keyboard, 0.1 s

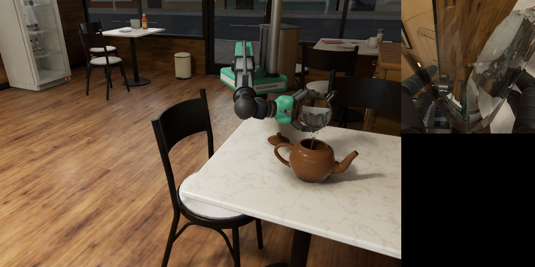R 380 395 988, 99 11 11, -8 97 -24, 91, tips 19 -53 146, 18 54 146, -18 58 147, -18 -55 147. Camera 1332, -1 43 90, 100 2 0

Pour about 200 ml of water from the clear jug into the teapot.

> r1 x15
